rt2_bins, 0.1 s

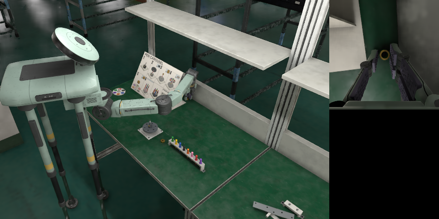R 848 214 825, 2 30 -95, 94 32 13, 23. Base. Camera 199 -1408 2013, 22 77 -60, 96 -28 0

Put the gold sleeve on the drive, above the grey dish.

0 128 128 128 128 128 128 225 128 128 128
